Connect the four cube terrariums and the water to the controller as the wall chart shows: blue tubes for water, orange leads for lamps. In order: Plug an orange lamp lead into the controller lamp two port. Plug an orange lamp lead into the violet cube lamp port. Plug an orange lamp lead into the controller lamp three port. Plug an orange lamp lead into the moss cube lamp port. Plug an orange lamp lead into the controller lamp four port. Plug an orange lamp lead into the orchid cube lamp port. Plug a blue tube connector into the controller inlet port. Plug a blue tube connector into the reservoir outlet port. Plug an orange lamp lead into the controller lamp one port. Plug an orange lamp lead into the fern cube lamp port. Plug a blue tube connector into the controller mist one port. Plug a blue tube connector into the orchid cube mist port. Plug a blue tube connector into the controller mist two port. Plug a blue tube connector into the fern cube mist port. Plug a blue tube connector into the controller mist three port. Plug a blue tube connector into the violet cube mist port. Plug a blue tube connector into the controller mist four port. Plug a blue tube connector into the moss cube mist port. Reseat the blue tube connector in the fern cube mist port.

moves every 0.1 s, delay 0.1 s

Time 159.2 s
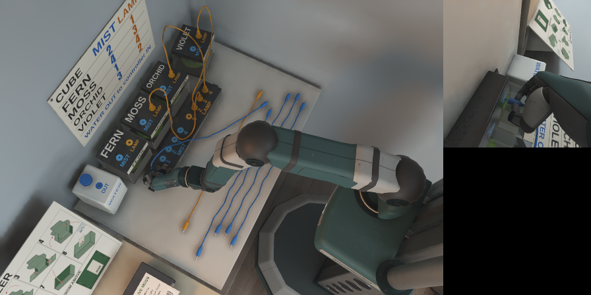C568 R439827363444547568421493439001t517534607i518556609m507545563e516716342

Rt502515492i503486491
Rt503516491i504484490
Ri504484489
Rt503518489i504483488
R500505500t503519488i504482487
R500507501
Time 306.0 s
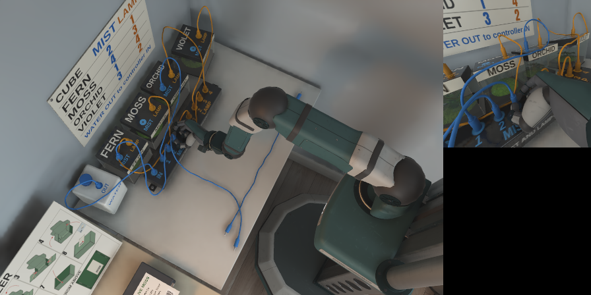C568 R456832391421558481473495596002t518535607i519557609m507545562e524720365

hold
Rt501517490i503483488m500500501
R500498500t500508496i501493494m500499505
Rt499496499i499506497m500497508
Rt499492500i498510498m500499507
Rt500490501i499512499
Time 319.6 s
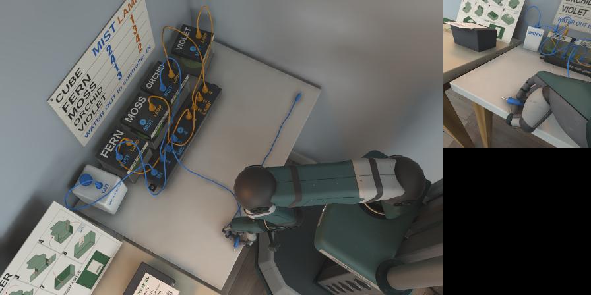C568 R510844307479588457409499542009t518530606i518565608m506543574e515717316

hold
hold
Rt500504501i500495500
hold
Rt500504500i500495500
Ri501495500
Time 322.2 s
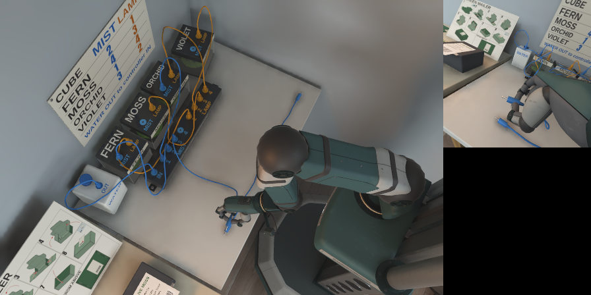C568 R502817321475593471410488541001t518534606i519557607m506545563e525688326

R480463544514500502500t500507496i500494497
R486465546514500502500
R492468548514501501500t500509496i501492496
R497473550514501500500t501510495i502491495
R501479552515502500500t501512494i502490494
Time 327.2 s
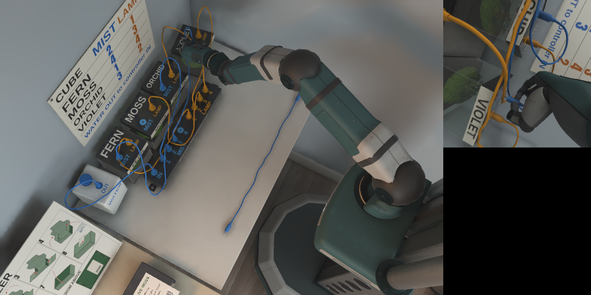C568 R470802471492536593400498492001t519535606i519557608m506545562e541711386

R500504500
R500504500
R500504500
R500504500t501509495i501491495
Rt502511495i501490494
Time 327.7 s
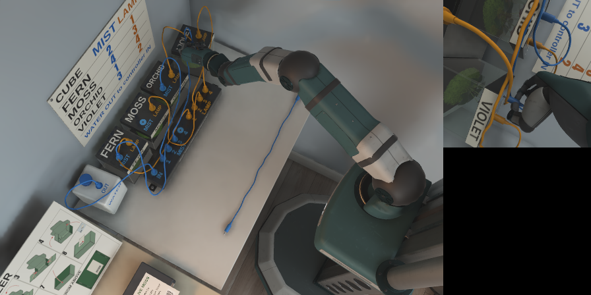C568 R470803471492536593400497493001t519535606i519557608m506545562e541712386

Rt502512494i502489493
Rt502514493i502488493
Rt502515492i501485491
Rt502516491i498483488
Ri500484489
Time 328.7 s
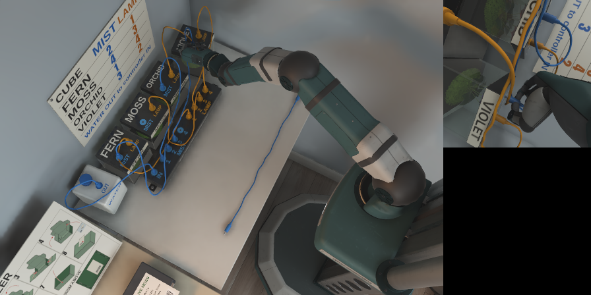C568 R470804471492536593400498493001t518535606i519556608m506545562e541713386

R500508500
R500509500
R500508500
R500509500
R500510500
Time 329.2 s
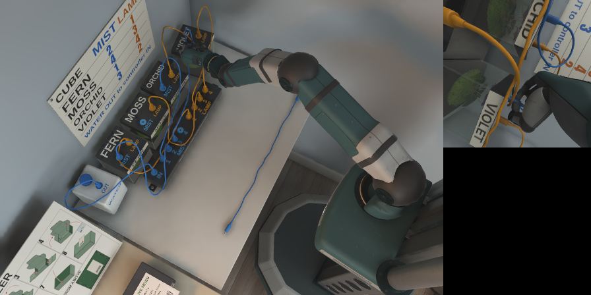C568 R470805471492536593400497493001t517535606i519556608m506545562e541714386

R501511500
R501511500
R500509501t503518489i504482488
hold
hold
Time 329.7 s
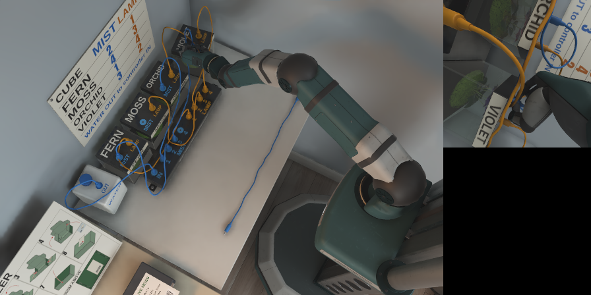C568 R470807471492536593400497493001t517535606i518556608m506545562e541716387

hold
R501503500t503516491i503485490m500499501
R501499500t502506496i501495495m500499505
R501498500t501496500i499507498m500498510
Rt500493499i498511499m500500508
R500499500t500490501i498512500m500500506
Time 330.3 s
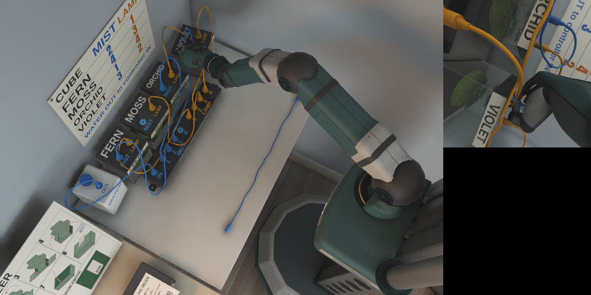C568 R471806471492536593400498493002t517534605i518560606m506543569e541715386

Ri499507501
Rt500496501i500502501m500500502
hold
Ri500499500m500500501
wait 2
R501495488500499500500t500501500i500498500
R502489474500498500500t500504499i500496499m500500498
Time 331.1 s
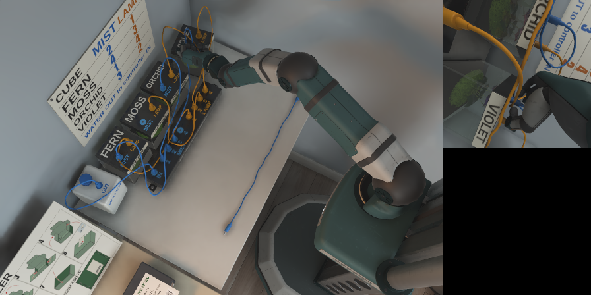C568 R471806471492536593400498493015t517525606i517568608m506544574e541715386

R504483462500496500500t500502500i500498500m499500500
R506480456500496500500t500505499i500496499m500500498
R511477454500496500500t500499500i500501500m500500501
R518476458499497500500
R532485469498501500500t500498501
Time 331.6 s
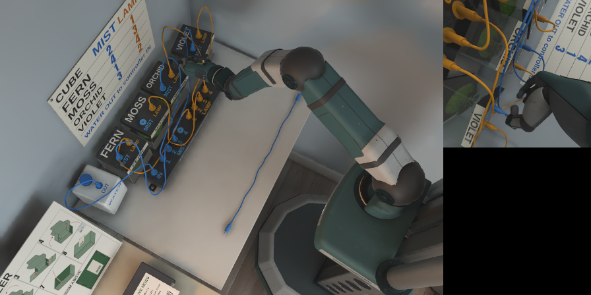C568 R473798452486536592401498486010t517529606i518565607m506544573e541698379

R544497482496504500500m500500501
R551507491495507500500
R552513496494508500500
R553516498494509500500
R553517498494509500500
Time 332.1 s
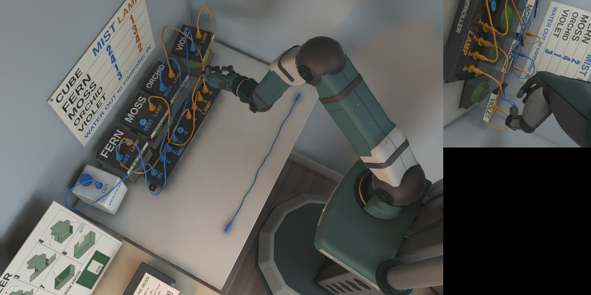C568 R495797442492543590400497493012t517527607i517567607m506543574e547687378

R552516499494509501500
R552516499494510501500
R552516499494510501500
R552516498495511500500
R552516498495511501500
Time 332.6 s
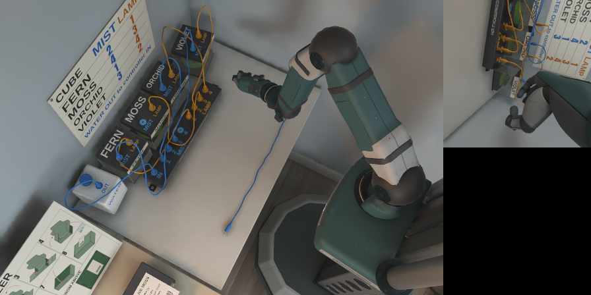C568 R522806440507553585401496511012t517527607i517567607m506543574e555688385

R552516499494512501500
R552516499494512501500
R552517498495513501500
R551519499495513502500
R548522499495513502500
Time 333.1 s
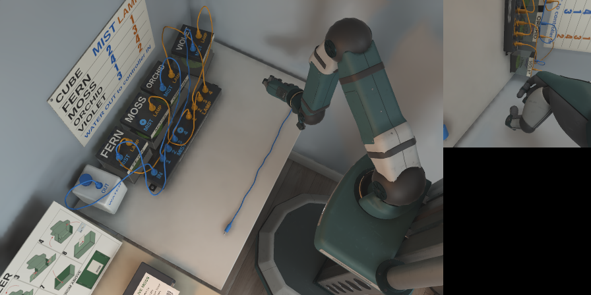C568 R550814439523561576405496532012t517527607i517567607m506543574e565692394

R538528499496510501500
R527532499497507500500
R515528500499504500500
R506521501
R502513500
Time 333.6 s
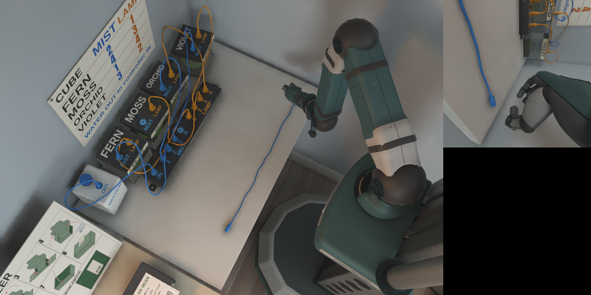C568 R567829439533566567412496547012t517527607i517567607m506543574e573704403

R500506500
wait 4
R500500500
hold
hold
R501504502
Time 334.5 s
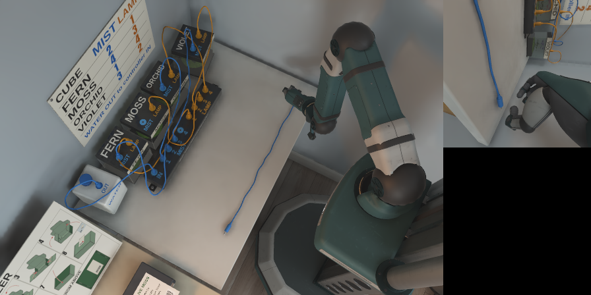C568 R567832439533566568412496547012t517527607i517567607m506543574e573708404

R502509503499501500500
R503515504
R503518503
R502517502
R501514501500500500500
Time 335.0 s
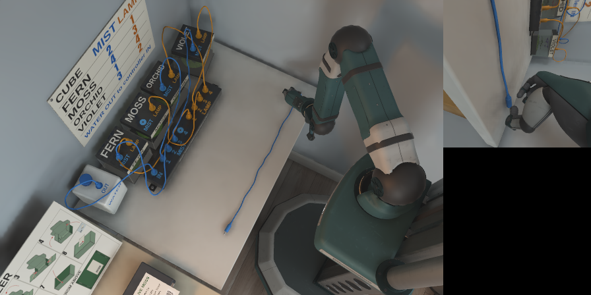C568 R568839440534566567412497548012t517527607i517567607m506543574e573713405

R500511500
R500507500
hold
R500502500
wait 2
Rt502504501i500495501
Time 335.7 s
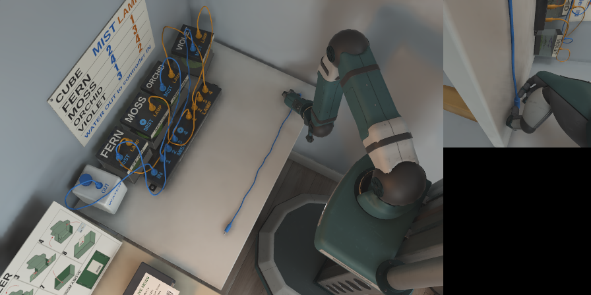C568 R569843440534566567412497548012t516528606i517567607m506543574e573718406

hold
hold
Rt502503500i501494500
hold
Rt501502500i501494500
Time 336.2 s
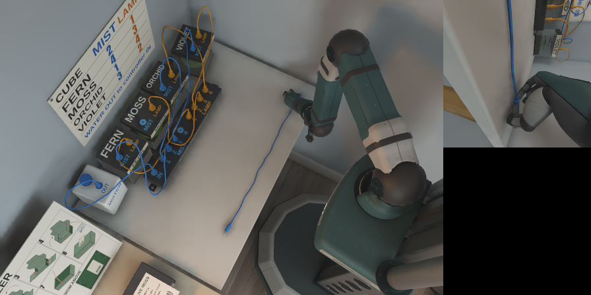C568 R568843441534566567412496548006t517532606i518562608m506543574e573718406

Rt501502500i501494499
Rt501502500i501494499
Rt501500500i501496499
Rt501504498i501494497m500500499
Rt502510495i502489494m500500497
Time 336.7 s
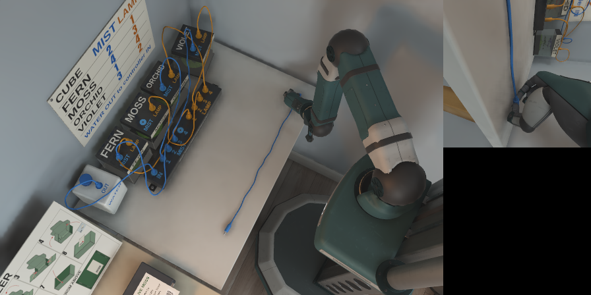C568 R568842441534566567412496548002t517533606i518558608m506543574e573718406

Rt502514492i503486491
Rm500500497
Rt502515492i503484491m500500497
Rm500500497
Rm500500497
hold
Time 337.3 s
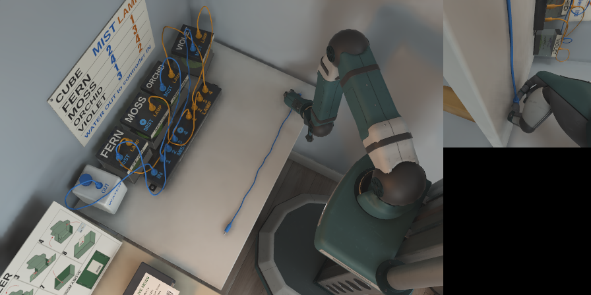C568 R568842441534566567412496548001t517534606i519558608m506544569e573718406

Rm500500497
R501501498
R500490498m500500497
R498476498499500501500
R491462497499501505500t502513493i502486491m500501498
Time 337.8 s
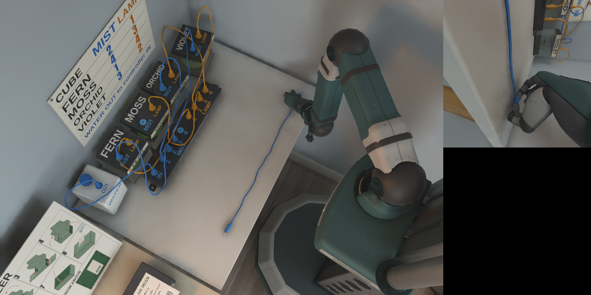C568 R568841440534567566412497548001t517534606i519557609m506544565e573716406

R483456493497502510500t502509495i501490494m500501498
R473459489494503514500t502510495
R465464485492504518500t501512494i502488493m500501499
R461469483491504520500t501513493i502487492
R460471483491504521500t501515491i503486490
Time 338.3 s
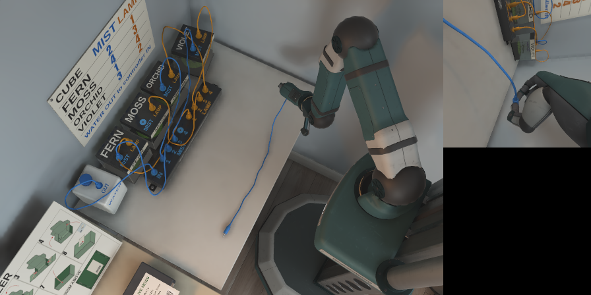C568 R557821435522577559417484553002t518534607i518557609m506545563e569694397

R459476480490504521500t502515491i503485490
R458481477489504520500t502516491i501484489
R457487474488503519500
R457490472487503519500
R457492471487503518500
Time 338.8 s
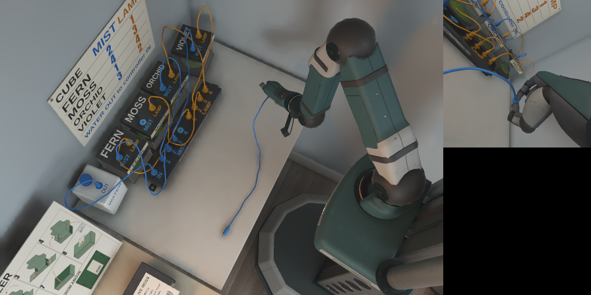C568 R535810423496591542430467564002t517534607i519557609m506545562e561682385

R456493470486503518500
R456493470486503517500
R457493471485503517500
R457494472484503516500
R455495473483503515500
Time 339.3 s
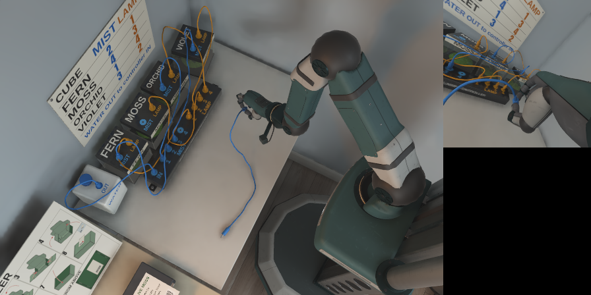C568 R513806407468593518445466576002t517534607i519557609m506545562e552679374

R453500478483505515500
R451506485482506515500
R450512493482508514500
R451516500482509513500
R452520504483509512500
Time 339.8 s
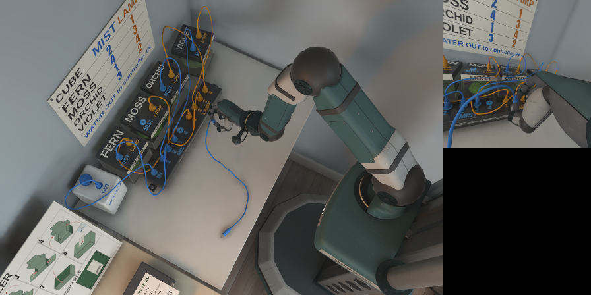C568 R487807396445583494461481590002t517534607i519557609m506545562e541684367

R453522506484508511500
R460525508488506508500
R469526509493504505500
R480523509
R488517508
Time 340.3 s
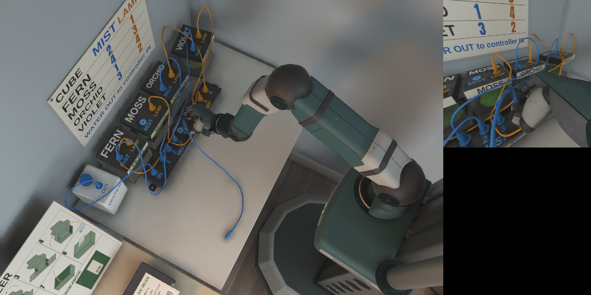C568 R464819398431570482474499597002t517534607i519557609m506545562e531700367

R495510506
R498504503t502515492i503485490
Rt502511494i502488493
Rt501508496i501491495
R501500501i502491495
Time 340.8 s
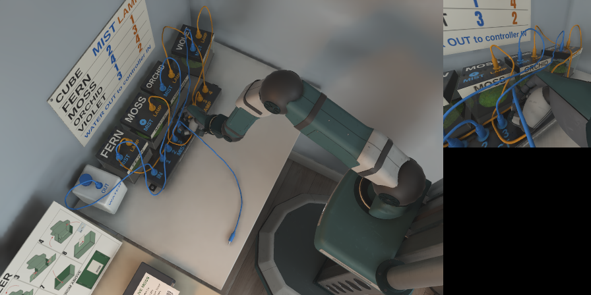C568 R460824400431570482474500597002t517534607i518557609m506545562e529706368

hold
hold
R500500500
hold
hold
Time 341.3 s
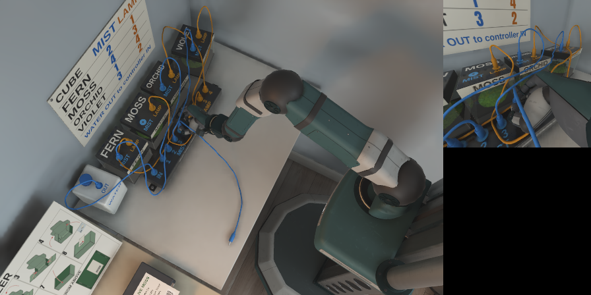C568 R460824400431570482474500597002t517534607i519557609m506545562e529706369

hold
R500490500
R502480501
R509475502504497496500
R517477504509494492500
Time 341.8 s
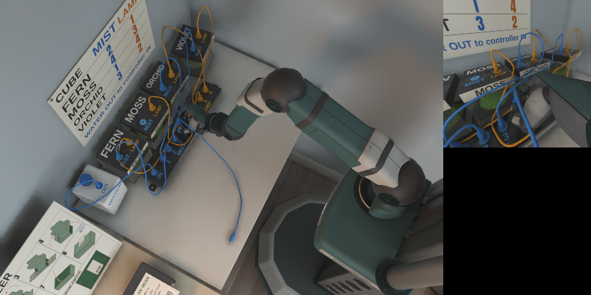C568 R461820401431570482474499597002t517534607i519557609m506545562e530702368

R525485507514492490500
R530494509516490488500
R532499509517490486500t501509496i501490495
R532499509517489486500t501508496i501491495
R532499508517489486500t501509495i502490494
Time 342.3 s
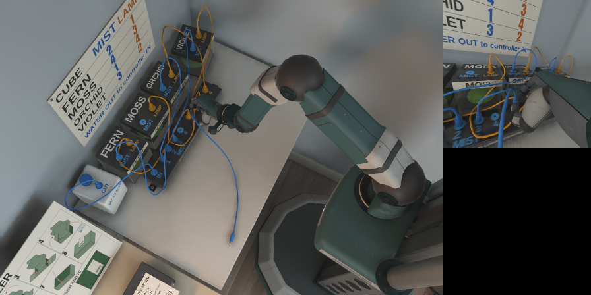C568 R474814405447585493459482589002t517534607i519557609m506545562e537692370

R532499508516490485500t501508496i502491495
R532499509515490485500t501509495i502490494
R531500510515489485500t501508496i501491495
R530503510516489484500
R527505513515489484500i502491495
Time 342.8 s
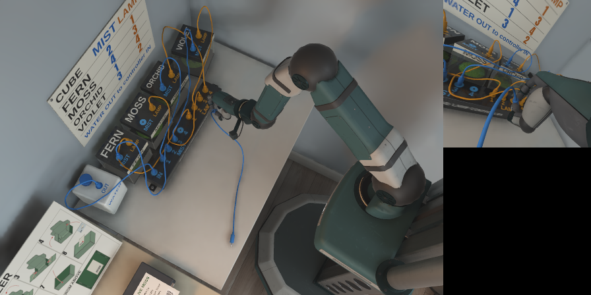C568 R492814410471595512437471572002t517534607i518557609m506545562e543687373

R520511518515489484500t501509495i502490494
R514516523514489484500t501508496i502491495
R511520525514489484500t501510495i502490494
R511520525514488484500t501512494i502488493
R511521525514488484500t502513493i503487492
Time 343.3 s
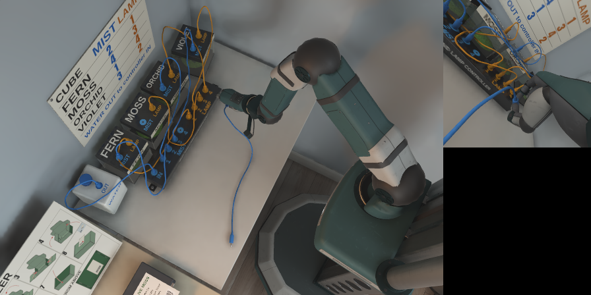C568 R502820421493593535416475548002t517534607i519557609m506545562e546691379

R511521525513488484500t502515492i503485491
R511521525513488484500t502516491i503484490
R512521524513488484500t502517490i504484489
R510525521510491487500
R508529519507494491500i503484489
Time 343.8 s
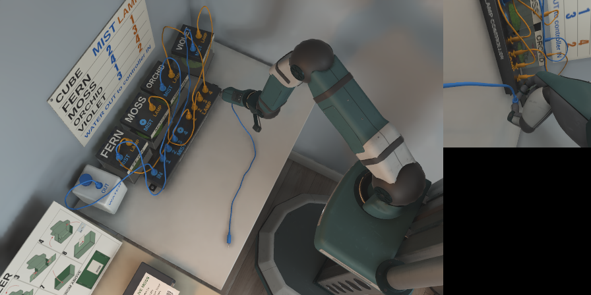C568 R508831435508582557403493524002t517534607i519556609m506545562e546702386

R509524524504499495500
R510515530501503498500
R510508533500505500500
R509505530500505500500
R508503524500504500500t502516491i503485490
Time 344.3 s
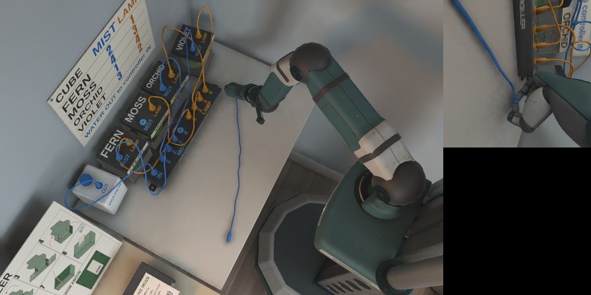C568 R513842450515577562403500523002t517534607i518557609m506545562e549714393

R506502517500503500500t502514492i503486491
R503502509t501512494i502488493
Rt502513493i502487492
Rt502515492i503486490
Rt503516491i503484489
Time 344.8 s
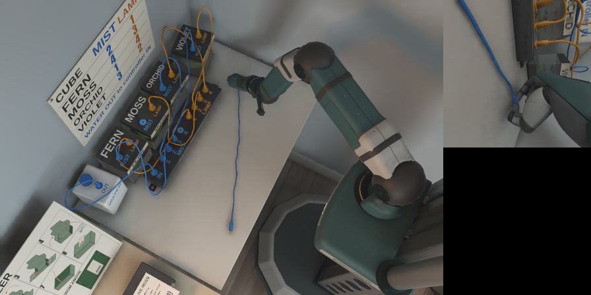C568 R515842457517577562404500527002t517534607i519557609m506545562e551717395

Rt502513493i502487492
Rt500505498i501495498
Rt500499500i500501500
Rt500496501i499503500
Rt500494501i499506500
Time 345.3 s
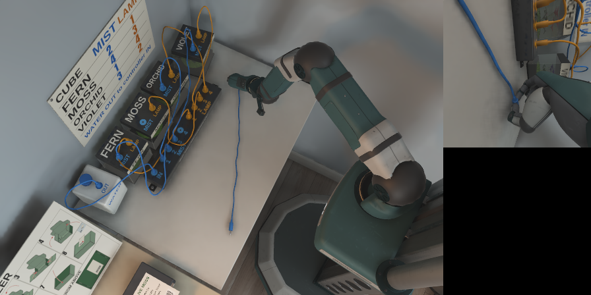C568 R515842457517577562404500527002t517533607i519557609m506545562e551717395

Rt499492499i498512499m500499505
R500500500t500495499i498512499m500498507
Rt500499499i498510498m500499508
Ri500502500m500499507
Ri500498500m500500505
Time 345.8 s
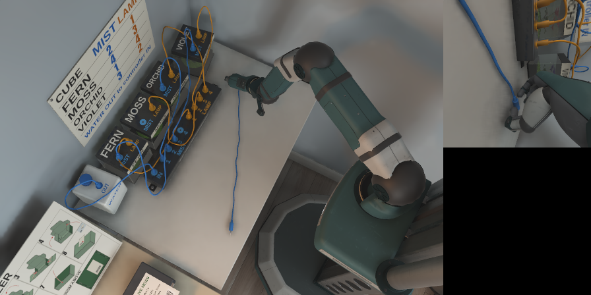C568 R515843457517577562404500527016t517525606i517570607m506544569e551717395

Ri500496501
Rt500501500i500497500
hold
hold
R498492493500499500500
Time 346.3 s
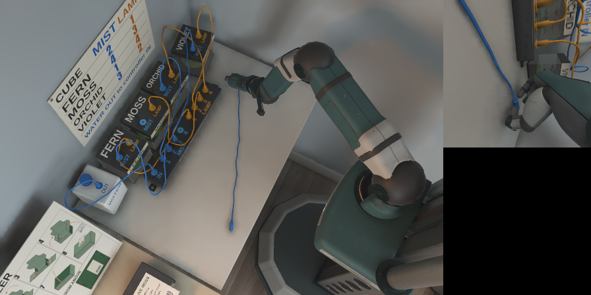C568 R515843457517577562404500527013t517527606i517567608m506543574e552717395

R496482485500498500500
R494471478500497500500
R493466476500496500500
R493462477500496500500
R495462483502497500500
